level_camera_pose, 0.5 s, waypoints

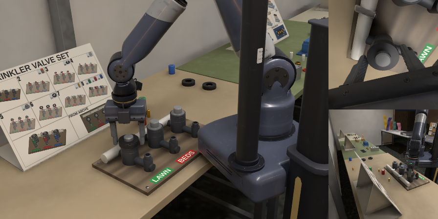R -130 561 944, -1 100 0, 100 1 -5, 67. Base. Camera 646, -2 44 90, 100 5 0
R468640486499600500600501495067 B500500500

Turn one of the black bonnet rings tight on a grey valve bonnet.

R468640486500600501594500533067
